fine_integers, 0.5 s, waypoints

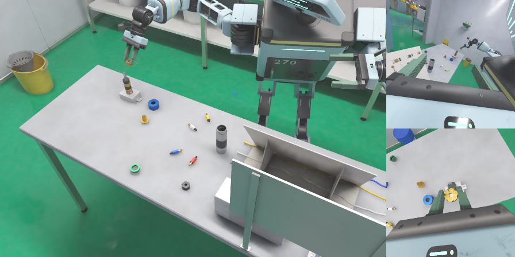R 199 -752 197, 53 -32 -78, -51 -86 0, 31. L 430 70 381, -1 -100 -7, -99 0 14, 110. Camera 1354 -200 1073, -66 -16 -74, -17 98 -6
19892,-75177,19721,27135,-7527,9448,3070,43043,6985,38142,13179,-11601,10676,11000

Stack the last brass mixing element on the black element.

22696,-76686,19517,27147,-7492,9450,2030,43037,6989,38143,13176,-11602,10677,11000
